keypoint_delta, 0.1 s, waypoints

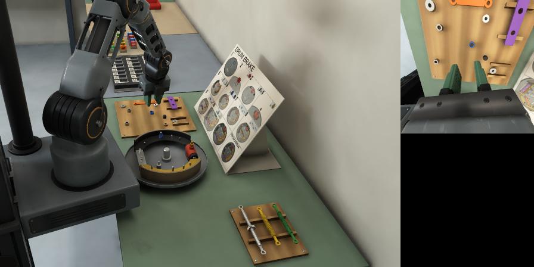R -125 719 1265, -12 97 19, 86 0 51, 30. Base. Camera 807, 4 56 83, 100 -7 0

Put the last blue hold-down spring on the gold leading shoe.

R488523546499501501499500502 B500500500
